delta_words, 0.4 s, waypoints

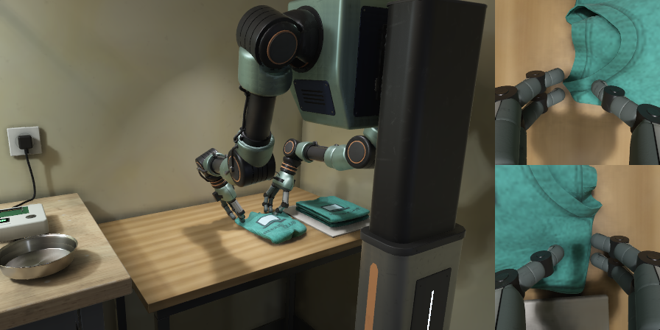R 95 500 1332, -35 93 -15, -52 -6 85, 27, tips 0 -23 145, 12 22 146, -12 22 147. L -27 499 1273, 38 88 27, 52 3 -85, 28, tips 0 23 145, 12 -22 147, -12 -21 146. Base. Camera 520, 0 24 97, 100 -1 0

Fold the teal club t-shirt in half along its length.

R right 1 down 3 near 2 tipaway 0 close 8t500504500i500496500m500496500 L right 2 down 2 near 2 tipaway 0 close 9t500495500i500505500m500503501 B500500500
